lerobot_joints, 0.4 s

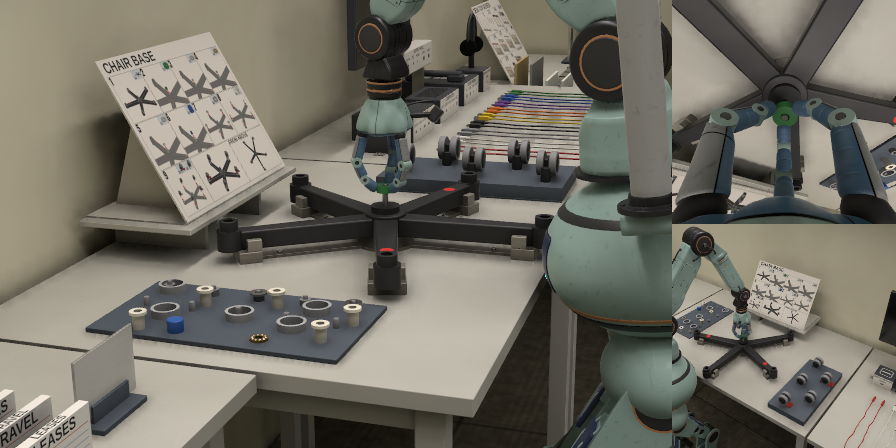R joints 15 24 123 3 26 -107, 376 -112 110, 0 -1 -100, 1 100 -1, 23, tips 0 -19 146, 17 10 146, -18 10 146. Torso joints 285. Base. Camera -206 1663 582, 34 -90 -28, -94 -35 -2
{"j1.pos": 15.4, "j2.pos": 23.8, "j3.pos": 122.8, "j4.pos": 2.7, "j5.pos": 26.0, "j6.pos": -107.1, "grip.pos": 16, "thumb_x.pos": 0.0, "thumb_y.pos": -19.0, "thumb_z.pos": 146.3, "index_x.pos": 17.4, "index_y.pos": 9.6, "index_z.pos": 146.1, "middle_x.pos": -17.5, "middle_y.pos": 9.8, "middle_z.pos": 146.2, "t1.pos": 285.2, "forward.pos": 0.0, "left.pos": 0.0, "turn_left.pos": 0.0}

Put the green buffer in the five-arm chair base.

{"j1.pos": 15.3, "j2.pos": 26.8, "j3.pos": 122.8, "j4.pos": 2.9, "j5.pos": 22.9, "j6.pos": -107.4, "grip.pos": 6, "thumb_x.pos": 0.0, "thumb_y.pos": -14.5, "thumb_z.pos": 144.3, "index_x.pos": 11.4, "index_y.pos": 6.1, "index_z.pos": 143.6, "middle_x.pos": -11.5, "middle_y.pos": 6.3, "middle_z.pos": 143.7, "t1.pos": 285.2, "forward.pos": -0.3, "left.pos": -0.2, "turn_left.pos": 0.0}
